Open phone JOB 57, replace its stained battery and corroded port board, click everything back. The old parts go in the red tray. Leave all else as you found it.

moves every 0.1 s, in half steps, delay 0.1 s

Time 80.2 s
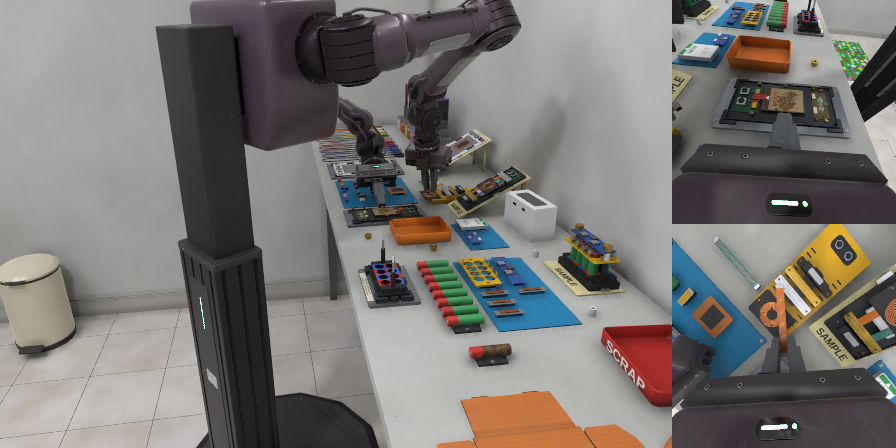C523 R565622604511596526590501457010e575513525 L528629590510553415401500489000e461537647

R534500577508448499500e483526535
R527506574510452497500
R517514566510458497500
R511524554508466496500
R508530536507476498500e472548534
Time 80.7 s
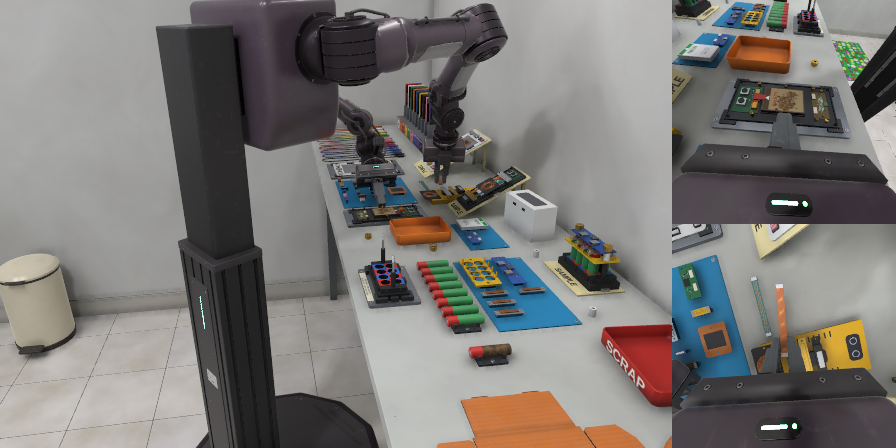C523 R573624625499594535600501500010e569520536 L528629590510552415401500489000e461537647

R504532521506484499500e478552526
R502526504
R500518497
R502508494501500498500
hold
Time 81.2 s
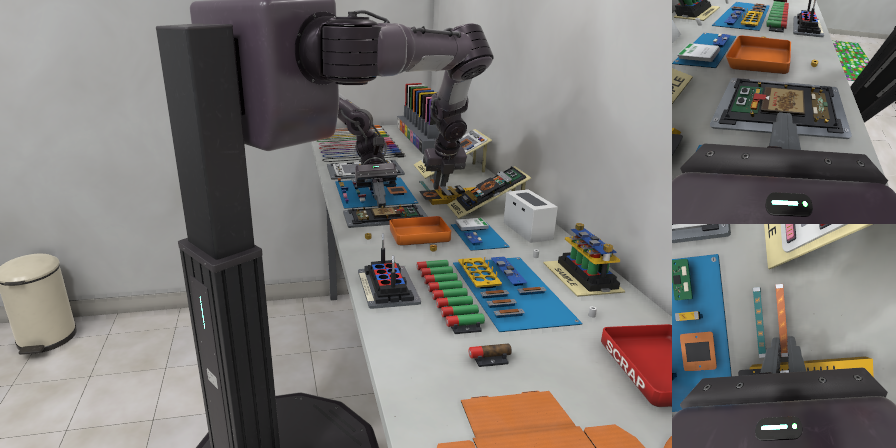C523 R573632630496593537599500511010e567527538 L528629590510552415401500489000e461537647

hold
R500500493
hold
R500500493500500500510
R500500493500500500509
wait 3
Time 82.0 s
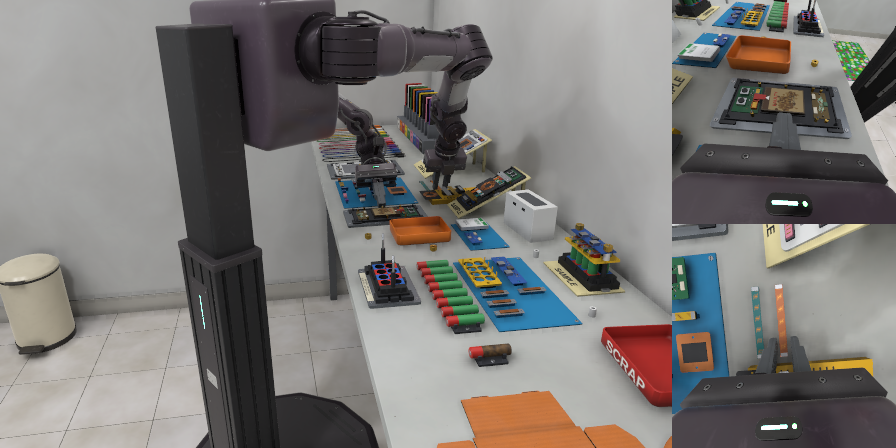C523 R574632630497593537599500511019e566527538 L528629590510552415401500489000e461537647

hold
R498498493
R499494494
R500486493
R502474491502502501500
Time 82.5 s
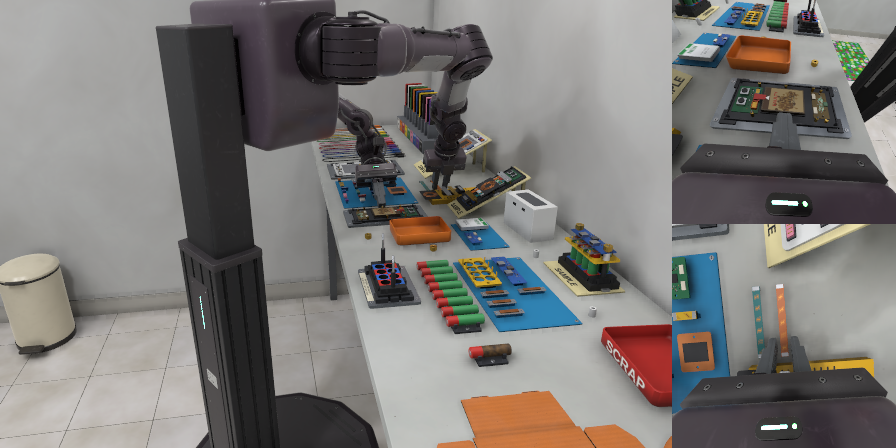C523 R573631630496593537599500511019e567526538 L528629590510552415401500489000e461537647

R501466483499508504500
R498462470495516506500
R495466454493526510500
R492474435489540514500
R486486416485552516500
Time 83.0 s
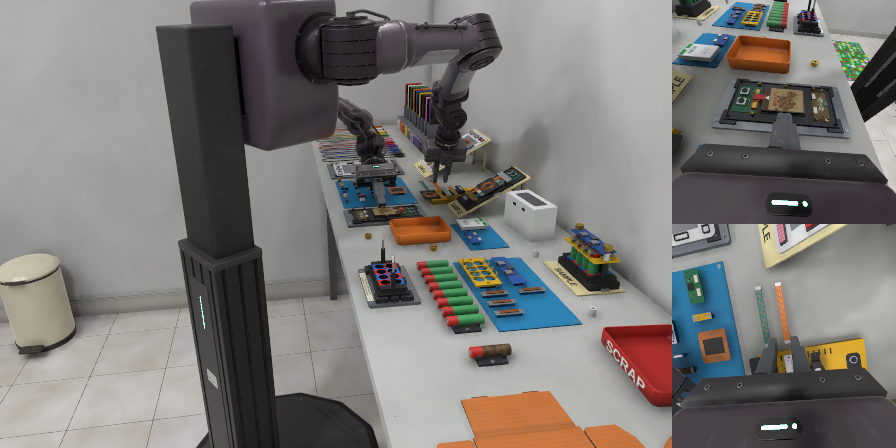C523 R572623623496594534600506494019e572520530 L528629590510552415401500488000e461537647

R479494403482562517500
R471498397479570517500
R462500398479574517500
R453502401479574514500e511510473
R442502408480574510500e505510486
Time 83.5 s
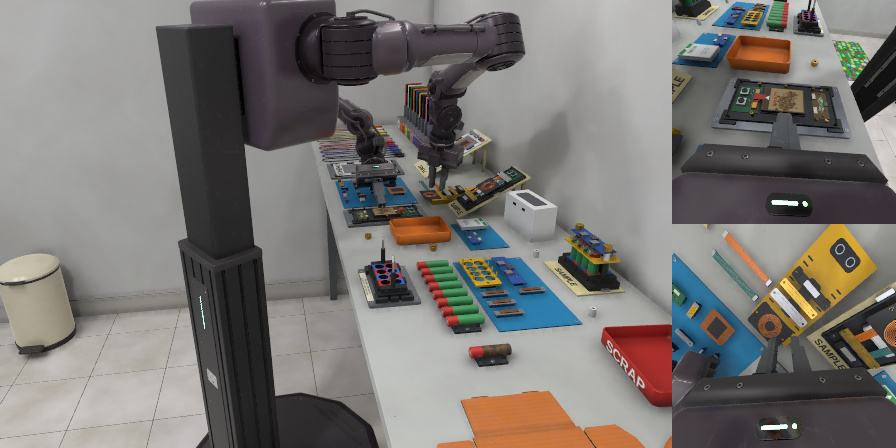C523 R564622598498598519575514435019e579521517 L528629590510553416401500489000e461537647

R433502423481572508500e499518502
R429502441482568507500e491522521
R432504458485558503500
R442512473487544500500
R461516488493532500500
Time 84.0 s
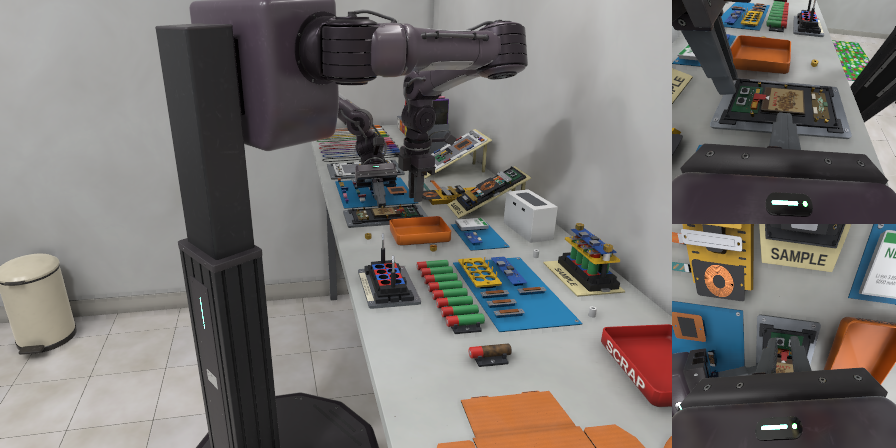C523 R546623583500600503523503403019e577526520 L528629590510553415401500488000e461537647

R479522491497518500500
R492522491499508502500
R498520493
R501514496500500500500
R501508496
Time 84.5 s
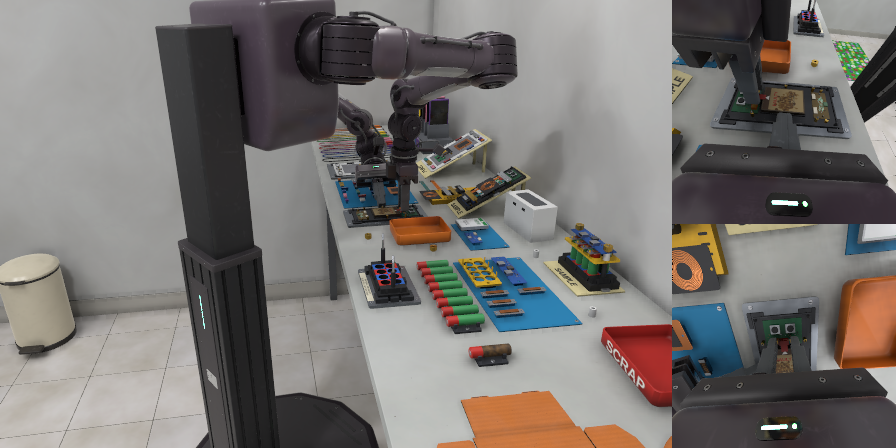C523 R542628582500600500511500401019e576530522 L528629590510552415401500488000e461537647

hold
hold
R502500494500500500481
hold
hold
hold
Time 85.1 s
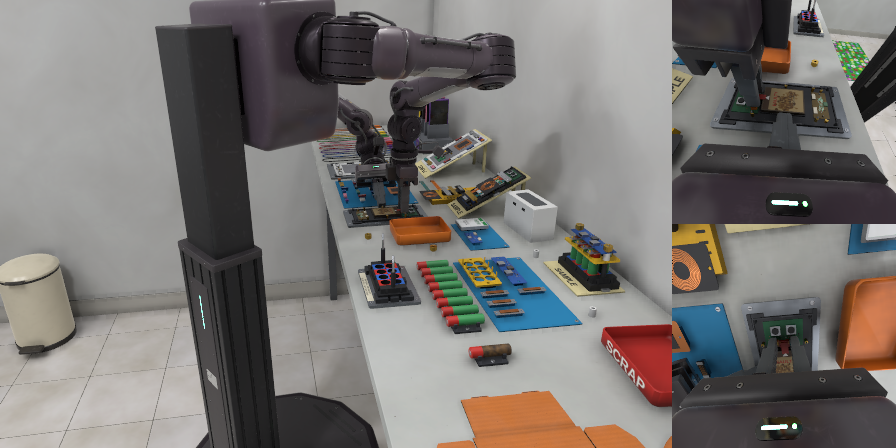C523 R541629582500600500511500401019e576530523 L528629590510552415401500488000e461537647

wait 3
R501496496
R501492496
R504484495
R509480495 L499512459
R522480494 L498510463
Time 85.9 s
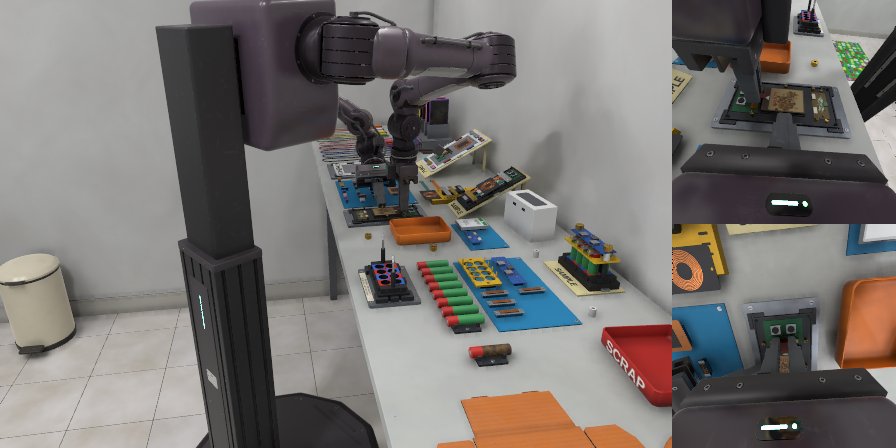C523 R542627582500600500511500401011e576529522 L528629590510552415401500488000e461537647

R541484496 L497504475
R560490498 L495496491
R568500500 L491484515500500500500
R570510501 L483470545504500501500
R562520502 L474464576510500500500
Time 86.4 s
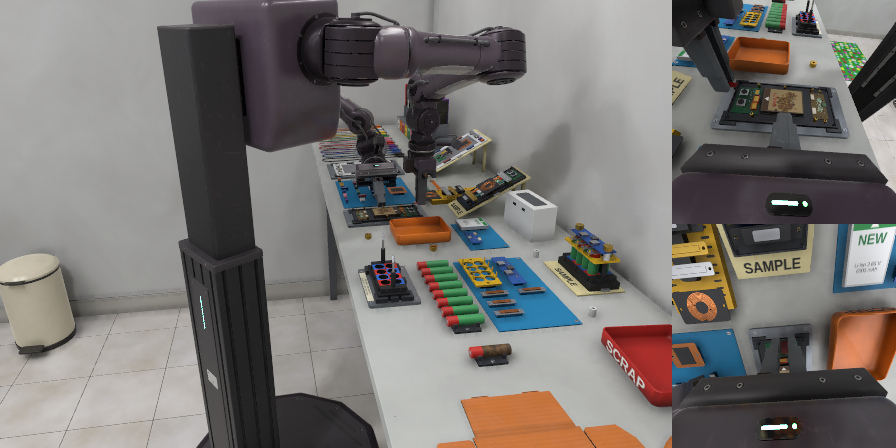C523 R557625582500600500510500401011e578527517 L527626592509553416401500489000e459533649

R546526503 L467464586513500500500
R529528502 L459468587516500502500
R514528498 L451470583520500503500
R502522497e495508509 L451472573520502503500
R500510497e497500508 L456478560519502502500
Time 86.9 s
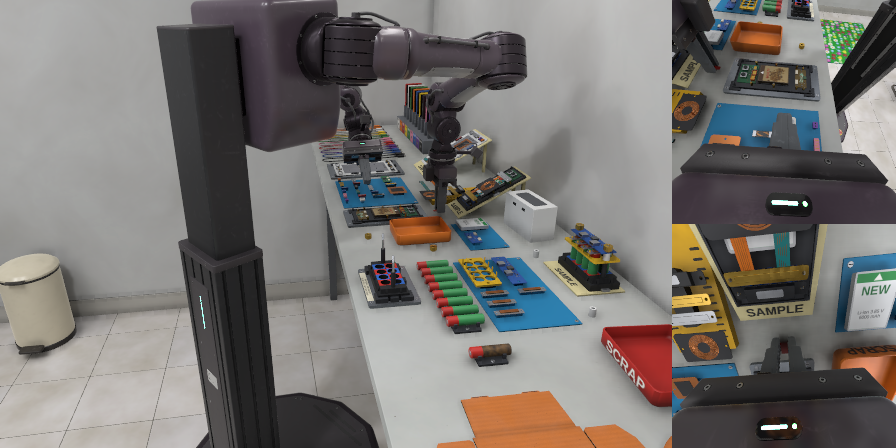C523 R566632583500600500511500401011e578529518 L517617616509565425401501489000e448518653

R500502497 L466484547516500502500
L477490533510500503500
L485494519506502502500
L494496508
hold
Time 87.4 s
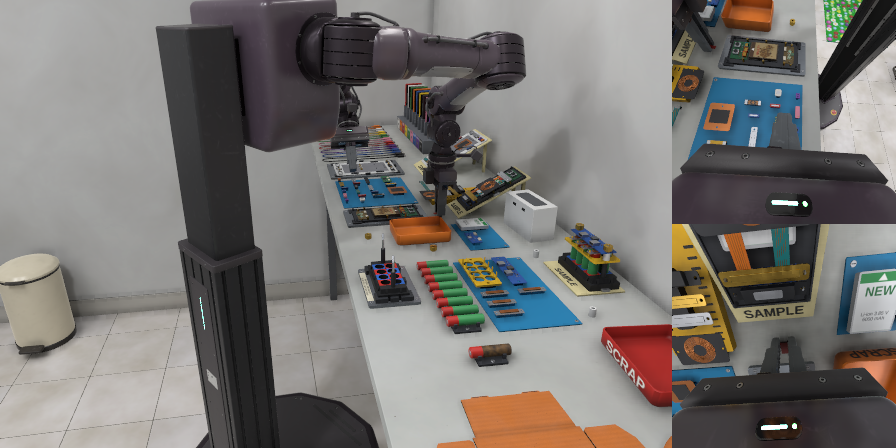C523 R566632583500600500511500401011e578529518 L510614626507573432401500490000e444513653

hold
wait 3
L501500496
hold
hold
hold
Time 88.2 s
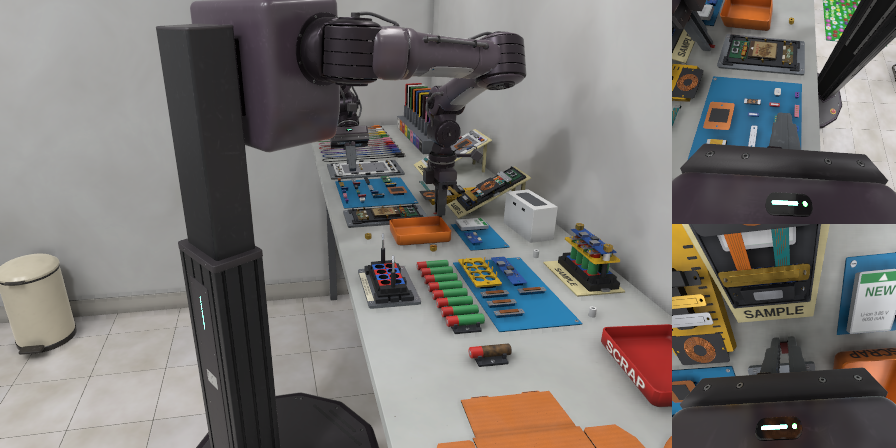C523 R566632583500600500511500401011e578529518 L510614626507573432401500490000e445513653

R500498497
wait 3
R500498497500500500540
R500500497500500500540
R498500499500500500540
R500500497500500500540
R500498497500500500540
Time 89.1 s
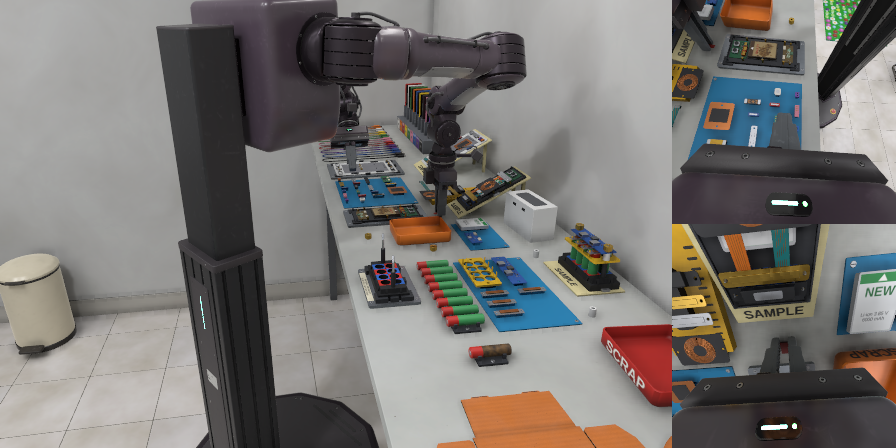C523 R566632583500600500511500401025e578529518 L510614626507573432401500490000e445513653

hold
hold
hold
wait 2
R500496497
R497488498502500501500
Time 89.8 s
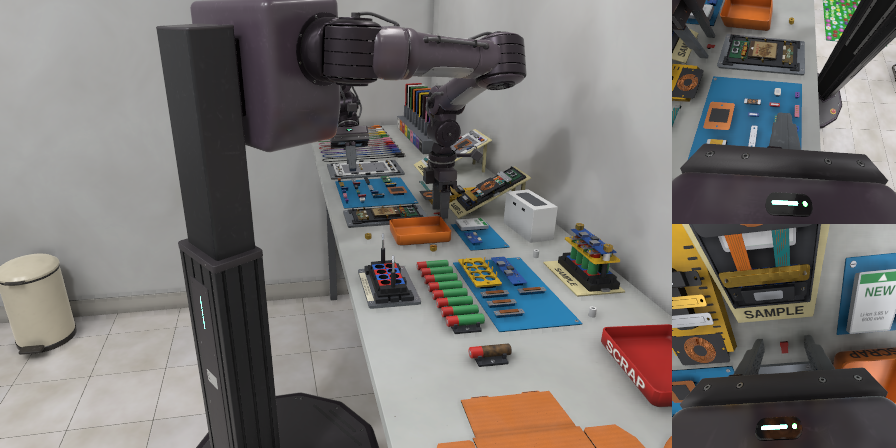C523 R566632583500600499511499401058e578529518 L510614626507573432401500490000e445513653

R497478498
R488472496
R471470495
R452474493
R434482494
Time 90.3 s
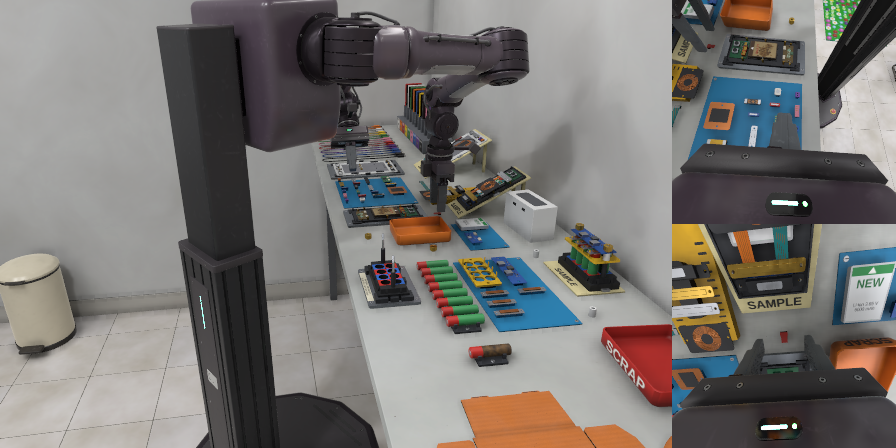C523 R561626582500600500511500401058e578526517 L510614626507573432401500490000e445513653

R418490492
R408496492
R415500493
R429504494
R449510494
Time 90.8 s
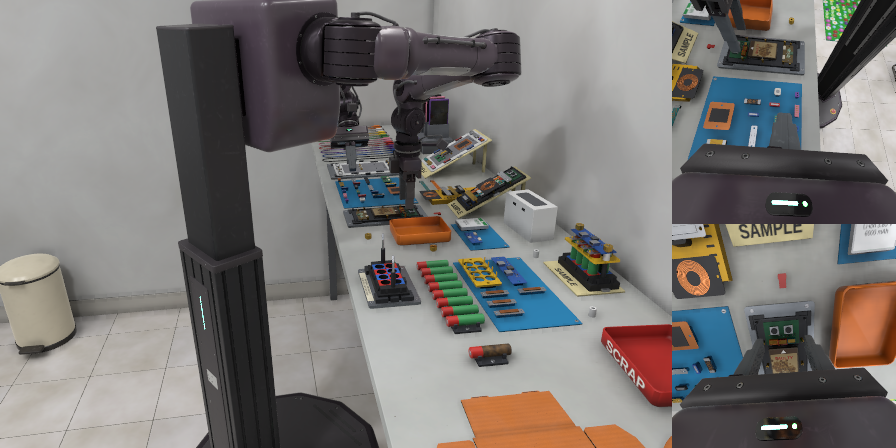C523 R539624581500600500511500401058e575529523 L510614626507573432401500490000e445513653

R469514494500500500500e489506521
R485518496
R495518496
R500514497
R500508497
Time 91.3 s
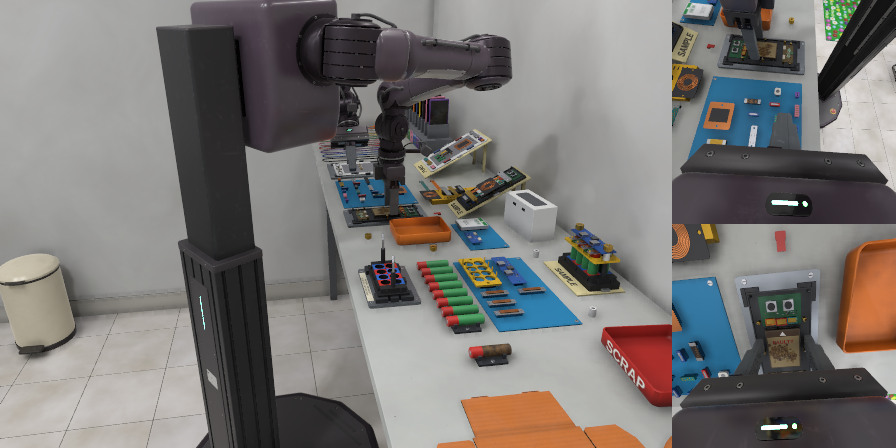C523 R533629581500600500511500401058e574531526 L510614626507573432401500490000e445513653

hold
R500500497
hold
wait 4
R497498500
hold
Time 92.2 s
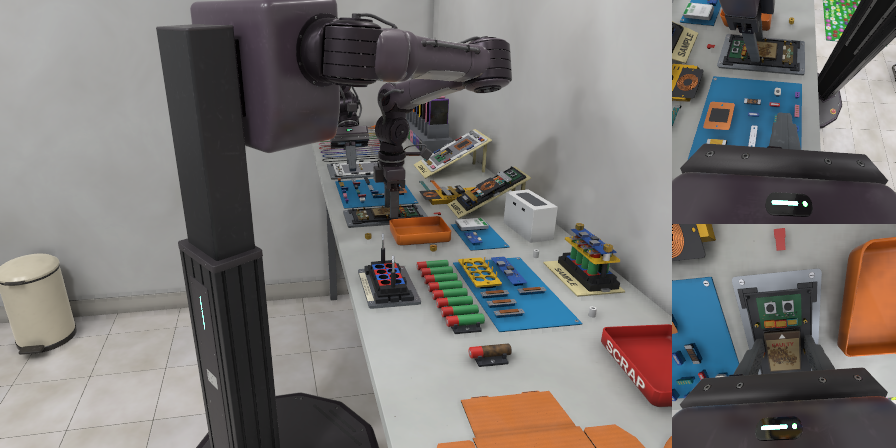C523 R533630581500600500511500401058e574532526 L510614626507573432401500490000e445513653

R498500499
hold
hold
R500498497500500500460
R500498497500500500460
R500498497500500500460
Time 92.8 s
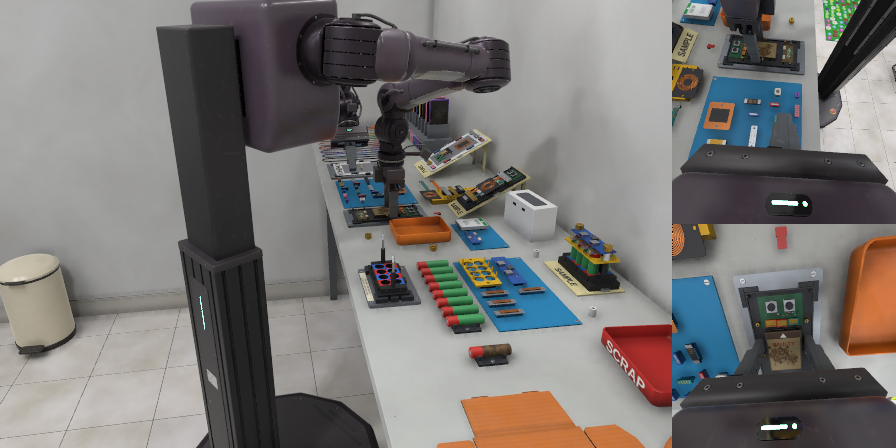C523 R533630581500600500511500401058e573532527 L510614626507573432401500490000e445513653

hold
R500498497500500500490
R500498497500500500490
R500498497501500498490
R500494497
R500490497
